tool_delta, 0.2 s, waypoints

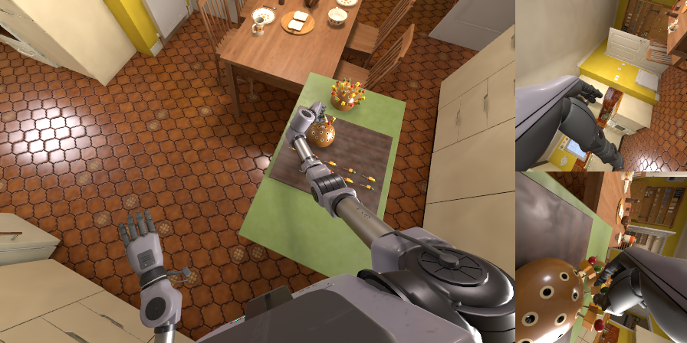R 327 731 523, 84 54 2, -10 12 99, 1, tips 13 36 123, 21 58 125, 5 45 63, -12 43 56, -28 40 51. L -355 580 -3, -63 60 49, -1 62 -78, 96, tips 15 12 123, 26 -105 124, 5 -106 125, -16 -106 122, -40 -102 103. Base. Camera 841, 0 95 32, 100 0 0

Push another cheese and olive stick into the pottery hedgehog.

R499501499501500499502t500499500i500502499m500500500r500500500l500500500 L500501500500500500500m500500500 B500500500
